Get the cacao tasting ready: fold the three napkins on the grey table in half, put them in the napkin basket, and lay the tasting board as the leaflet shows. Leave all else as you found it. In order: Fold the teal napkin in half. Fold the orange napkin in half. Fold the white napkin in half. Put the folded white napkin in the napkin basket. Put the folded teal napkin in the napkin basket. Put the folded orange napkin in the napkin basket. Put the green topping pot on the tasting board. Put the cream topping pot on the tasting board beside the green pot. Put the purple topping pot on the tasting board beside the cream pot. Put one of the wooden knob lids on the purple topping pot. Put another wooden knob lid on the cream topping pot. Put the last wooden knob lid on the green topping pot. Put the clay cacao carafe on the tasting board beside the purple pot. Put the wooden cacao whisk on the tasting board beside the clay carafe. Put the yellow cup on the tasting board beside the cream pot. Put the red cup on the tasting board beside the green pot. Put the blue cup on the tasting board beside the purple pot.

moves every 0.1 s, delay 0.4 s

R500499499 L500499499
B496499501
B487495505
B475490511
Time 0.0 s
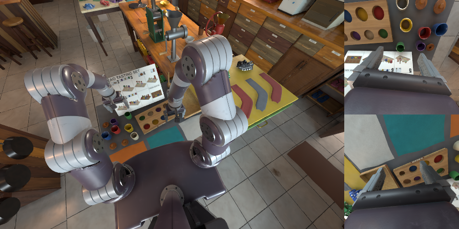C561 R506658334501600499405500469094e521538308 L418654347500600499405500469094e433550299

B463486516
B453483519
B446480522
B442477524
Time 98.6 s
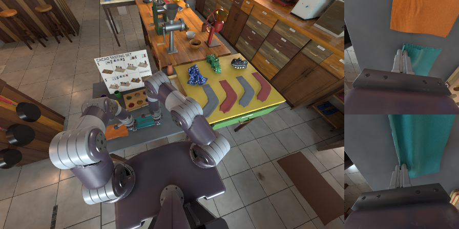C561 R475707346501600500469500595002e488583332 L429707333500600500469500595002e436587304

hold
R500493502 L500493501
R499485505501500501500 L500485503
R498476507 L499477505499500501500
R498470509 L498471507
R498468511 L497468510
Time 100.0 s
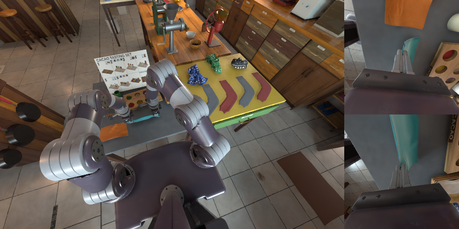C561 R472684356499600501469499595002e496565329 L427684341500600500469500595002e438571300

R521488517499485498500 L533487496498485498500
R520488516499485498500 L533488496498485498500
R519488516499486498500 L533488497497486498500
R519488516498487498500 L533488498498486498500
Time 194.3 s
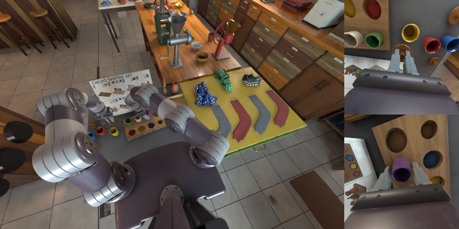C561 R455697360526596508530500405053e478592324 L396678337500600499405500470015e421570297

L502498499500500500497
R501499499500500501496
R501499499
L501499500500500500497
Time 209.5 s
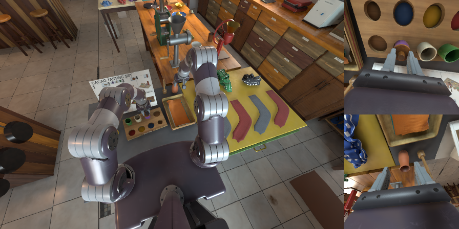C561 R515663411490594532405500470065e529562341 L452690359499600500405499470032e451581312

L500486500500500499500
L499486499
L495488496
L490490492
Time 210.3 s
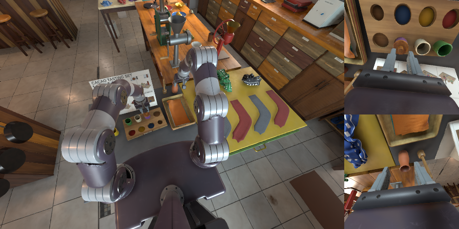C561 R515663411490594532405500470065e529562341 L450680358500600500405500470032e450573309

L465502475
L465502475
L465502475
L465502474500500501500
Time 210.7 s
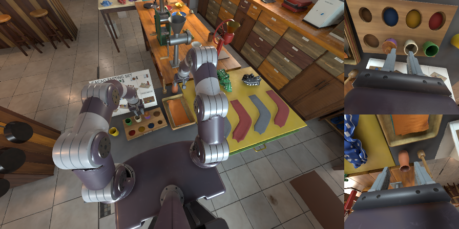C561 R515663411490594532405500470065e529562341 L440680351501600500405501470032e444570305

L465502474
L465502475500500501503
L465502475
L465503475
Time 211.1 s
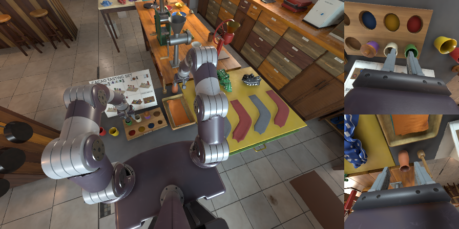C561 R515663411490594532405500470065e529562341 L425681340501600500405501470032e435567300

L465503475
L465502475
L465502474
L465502475
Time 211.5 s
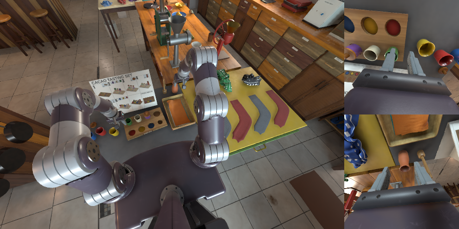C561 R515663411490594532405500470065e529562341 L411682330501600501405501470035e426566295

L465502475
L465502475499500501500
L465502475
L465502475
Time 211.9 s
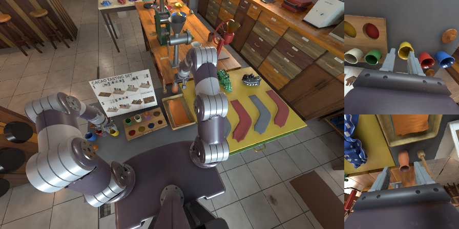C561 R515663411490594532405500470065e529562341 L396684319501600501405501470035e417567289

L465502475
L466503476
L471509479
L477516483
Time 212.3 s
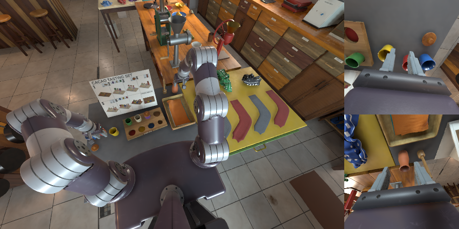C561 R515663411490594532405500470065e529562341 L380685307501600500405501470035e409568284

L484520487
L488519491
L491514494
L494509495
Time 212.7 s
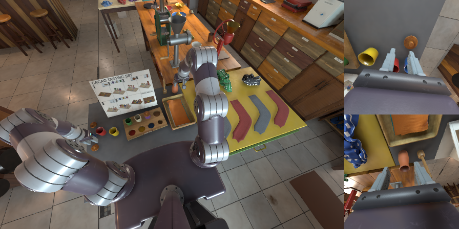C561 R515663411490594532405500470065e529562341 L369689300501600500405501470035e400573279

L498504497
L500501499
hold
hold
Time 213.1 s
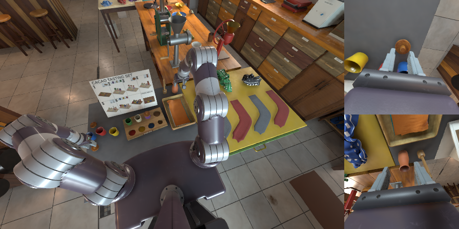C561 R515663411490594532405500470065e529562341 L365696297501600500405501470035e396579278

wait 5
L502501499
L502505499500500500497
L501508499
L501510500500500501497
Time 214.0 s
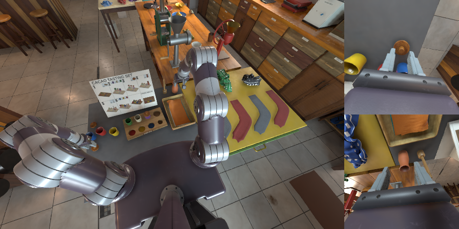C561 R515663411490594532405500470065e529562341 L365696297500600500405500470035e396579278

L501511499
L501511499
L501508499
L501504499
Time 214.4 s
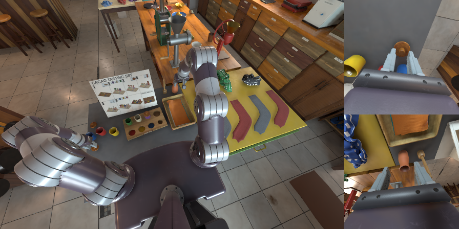C561 R515663411490594532405500470065e529562341 L365700297500600500405500470029e395582279

L501501499
hold
hold
hold
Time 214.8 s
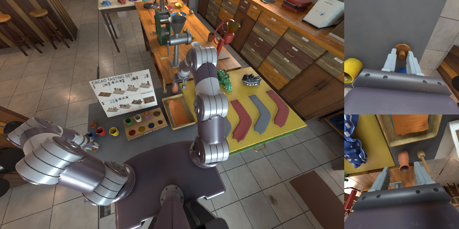C561 R515663411490594532405500470065e529562341 L365704297500600500405500470029e395585280

L501499500500500500497
L501499500500500500497
L501499499500500500497
L500499499501500500497
L500499499501500500497
L501499499500500500497
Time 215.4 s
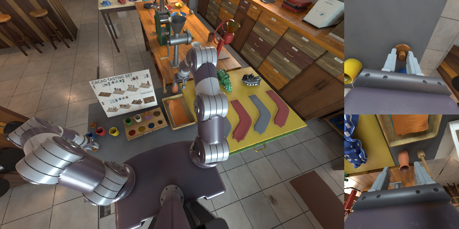C561 R515663411490594532405500470065e529562341 L366704297500600500405500470026e395585280

L501499499500500500497
L501499500500500500497
L501499500500500500497
L501499499500500500497
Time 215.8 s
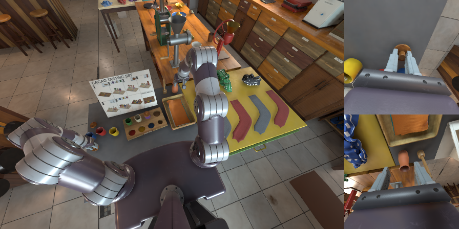C561 R515663411490594532405500470065e529562341 L365704297500600500405500470020e394585280

L501499499500500500497
L501499499500500500497
hold
L501499499500500500497
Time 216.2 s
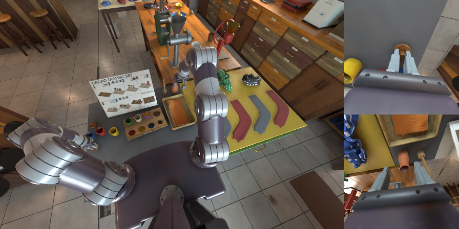C561 R515663411490594532405500470065e529562341 L365704297500600500405500470015e394585280

L500499500500500500497
L500499500500500500497
L501499499500500500497
L501499499500500500497
L501499499500500501497
Re499501501 L501499500500500501497e503502499
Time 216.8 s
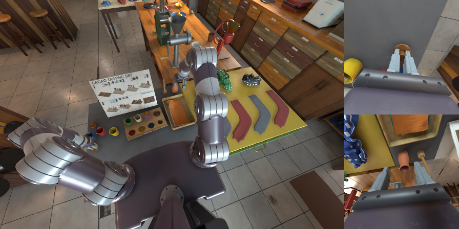C561 R515663411490594532405500470065e529562341 L366704297500600500405500470015e394585280

L501499499500500500497
L501499499500500500497
hold
hold
L500491500500500500497
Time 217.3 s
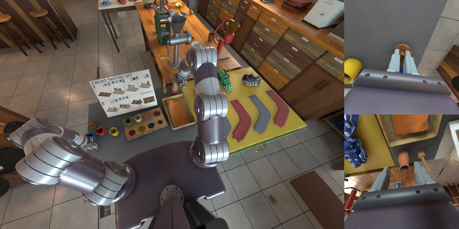C561 R515663411490594532405500470065e529562341 L366704297500600500405500470015e395586279

L500481499501500500497
L501471499
L502466499
L505465502
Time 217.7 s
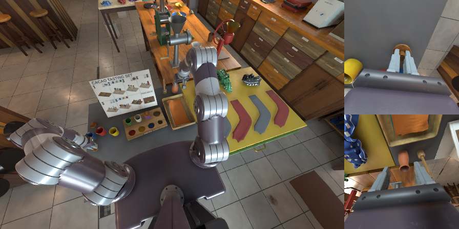C561 R515663411490594532405500470065e529562341 L366703297500600500405500470015e396584279

L510468507499500499497
L518476513
L524484518
L528492520
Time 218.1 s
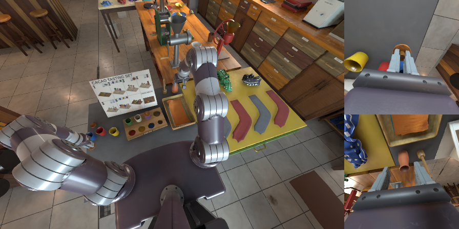C561 R515663411490594532405500470065e529562341 L366688298499600501405499470015e399574277

L529496521
L530498522
L531498522
L531498522
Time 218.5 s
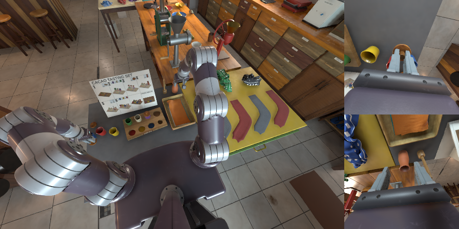C561 R515663411490594532405500470065e529562341 L375682304500600500405499470015e406567280

L530498523
L530497523
L530498522
L531498522
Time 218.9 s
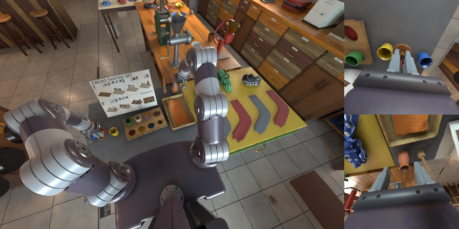C561 R515663411490594532405500470065e529562341 L388682315499600499405499470015e413566286

L531498522
L530498522
L530498522
L530498522501500499500
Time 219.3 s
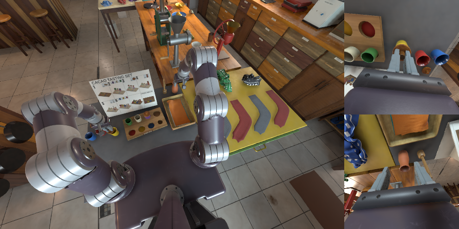C561 R515663411490594532405500470065e529562341 L401681325499600499405499470015e421566291

L530498523
L530498522
L530498522
L530497523
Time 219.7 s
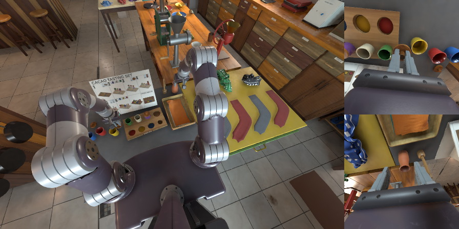C561 R515663411490594532405500470065e529562341 L411680333500600499405499470015e428566297

L530498522
L527499520
L523501516
L517502512
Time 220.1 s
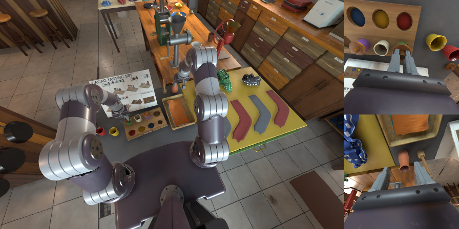C561 R515663411490594532405500470065e529562341 L425680345500600500405500470015e435568302

L512503508
hold
hold
L500499499
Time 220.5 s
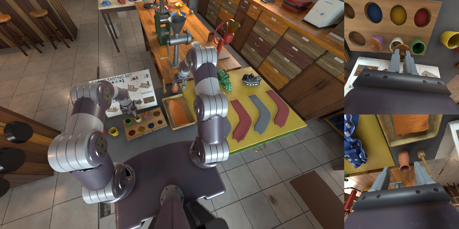C561 R515663411490594532405500470065e529562341 L434680351500600500405500470015e440570305

hold
hold
L500502499
L500504499
L500505499
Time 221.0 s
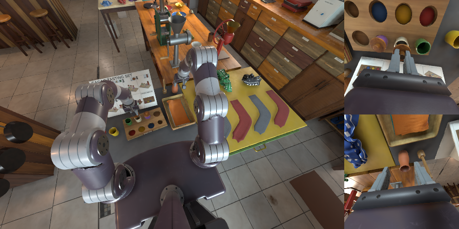C561 R515663411490594532405500470065e529562341 L435681352500600500405500470015e441571306

L500504499
L500504499
L500505499
L501505499
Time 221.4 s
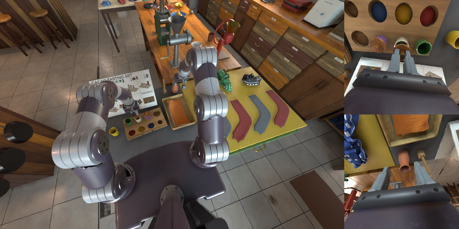C561 R515663411490594532405500470065e529562341 L435683352500600500405500470015e441572307

L501505499
L500505499
L500505499
L500504498
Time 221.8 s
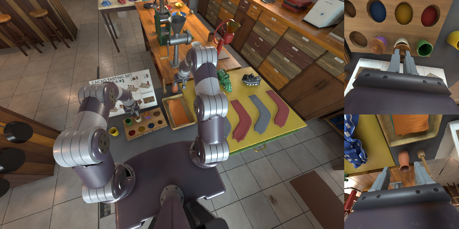C561 R515663411490594532405500470065e529562341 L435685352500600500405500470015e441574308

L500504498
L500505499
L500505499
L500504499501501500500
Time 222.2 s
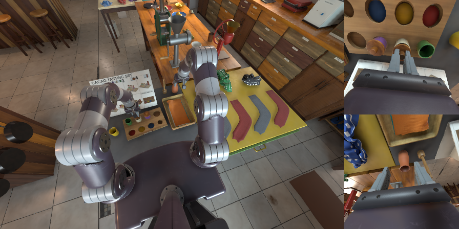C561 R515663411490594532405500470065e529562341 L435687352500600500405500470015e441576308

L499505499
L500505499
L500504499
L500499499
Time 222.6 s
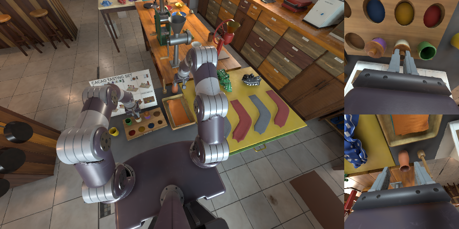C561 R515663411490594532405500470065e529562341 L435690352500600500405500470015e441577309

hold
hold
hold
hold
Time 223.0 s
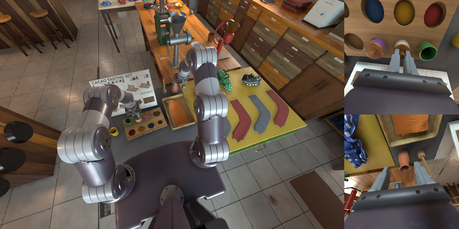C561 R515663411490594532405500470065e529562341 L435690352500600501404500471015e441578310

hold
L500499499500500500517
hold
hold
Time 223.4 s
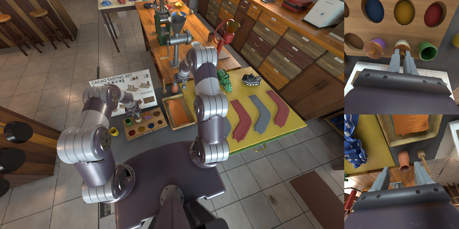C561 R515663411490594532405500470065e529562341 L435690352500600501404500471015e441578309

hold
hold
hold
hold
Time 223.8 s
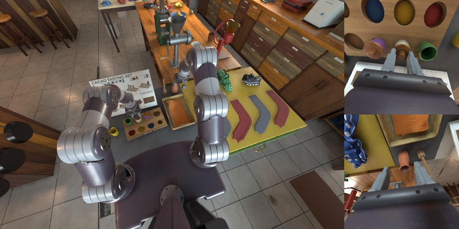C561 R515663411490594532405500470065e529562341 L435690352500600500404500471032e441578309

hold
L499500498
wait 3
L500494499
L500488499500499500500
L500485499
L500485499
L500486499
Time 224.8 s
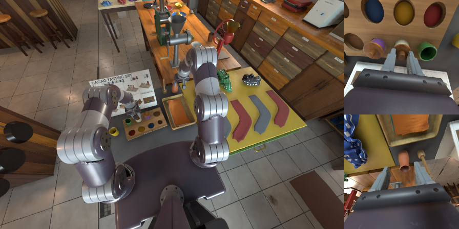C561 R515663411490594532405500470065e529562341 L435689352500600500404500470032e441577309

L499486500499500500500
L494488499
L488491498
L482494496
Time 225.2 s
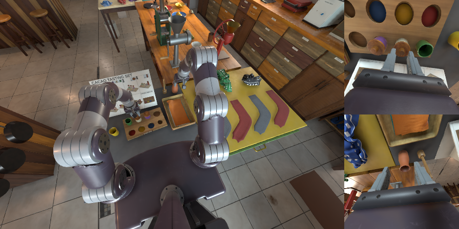C561 R515663411490594532405500470065e529562341 L435684352500600501405500470032e441573307

L476496496
L468499495
L462502494
L459503494
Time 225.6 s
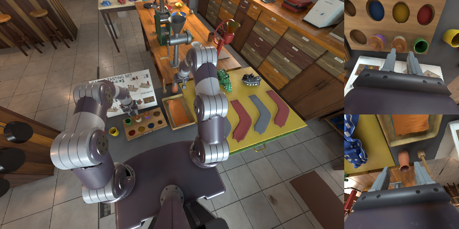C561 R515663411490594532405500470065e529562341 L430680351500600500405500470032e439570306

L458503494
L458502494
L458502494500500501503
L458502494
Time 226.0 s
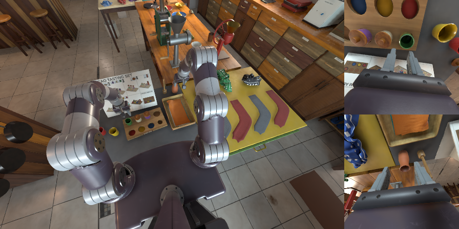C561 R515663411490594532405500470065e529562341 L415681350501600500405501470032e430572305

L458502494
L458503494
L458503495
L458502495
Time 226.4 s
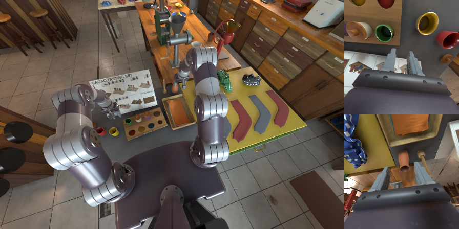C561 R515663411490594532405500470065e529562341 L398682347501600500405501470032e420575304

L459502494
L459502494
L458502494
L458503495
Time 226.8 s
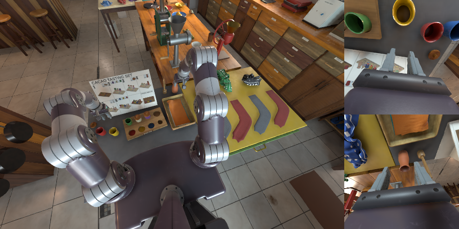C561 R515663411490594532405500470065e529562341 L380683345501600499405501470035e410580302

L460504495
Re501502501 L466510495e480522500
L472516496e483524502
L480520497e486527502
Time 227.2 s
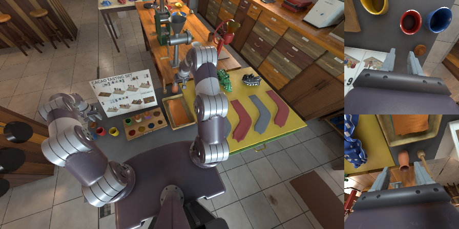C561 R515663411490594532405500470065e529562341 L362685343501600500405501470035e400588300

L485519498
L490515498
L494510499
L497505500
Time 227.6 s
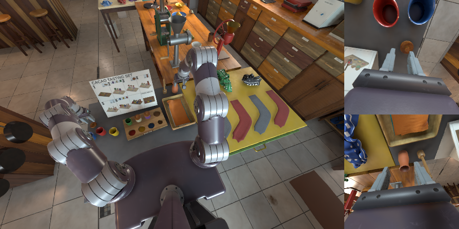C561 R515663411490594532405500470065e529562341 L349692341501600499405501470035e393598300

hold
hold
L502498499
hold
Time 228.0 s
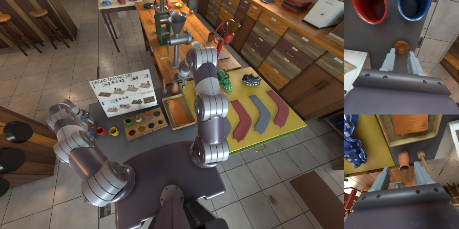C561 R515663411490594532405500470065e529562341 L346696340501600500405501470035e391606300

hold
L501499499
hold
L501500499
